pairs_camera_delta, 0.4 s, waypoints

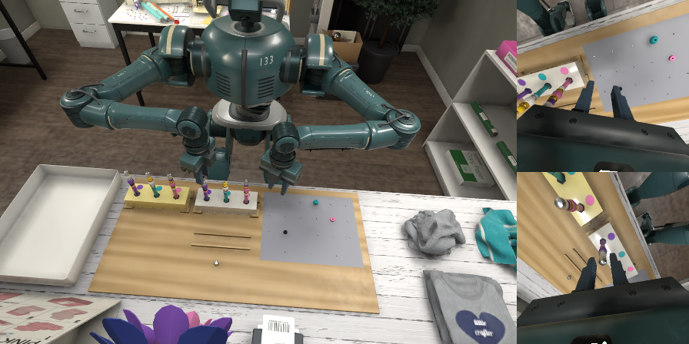R -165 13 861, -4 64 77, 39 -70 60, 25. L 58 47 877, -4 63 77, 85 43 -31, 32. Base. Camera 1647, 3 -63 -77

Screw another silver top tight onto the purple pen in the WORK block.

R: position x=+0 y=+0 z=+0 rotation rx=+0.0 ry=-0.1 rz=-0.1 grip=-16 | base forward=+0 left=+0 turn_left=+0.0
